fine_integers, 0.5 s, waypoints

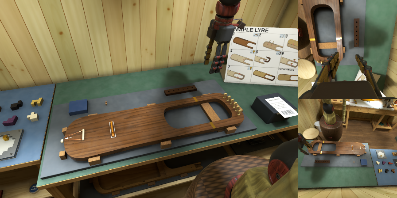R 569 -100 204, 0 0 -100, 100 7 0, 60. Camera -37 298 622, 72 -14 -68, -19 -98 0
56924,-9970,20398,-21430,-22909,-10,5967

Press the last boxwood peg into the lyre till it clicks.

done
